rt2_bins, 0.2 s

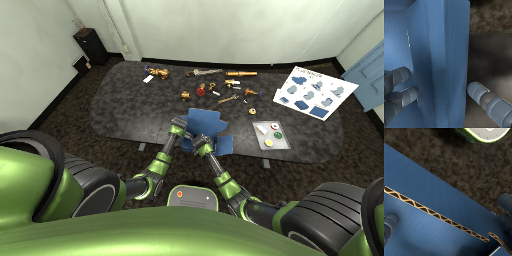R 432 -18 775, 2 16 -99, -62 78 12, 110, tips 0 -64 145, 12 63 147, -12 63 146. L 496 104 786, 3 -40 -92, 16 91 -39, 58, tips 0 31 146, 12 -49 147, -12 -39 147. Base. Camera 96 9 1644, 50 6 -86, 13 -99 0

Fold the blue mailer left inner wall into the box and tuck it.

0 128 128 128 128 128 128 63 128 128 128 128 128 128 128 128 128 125 128 127 126 137 137 150 128 125 128 128 128 128 128 128 128 128 128 128
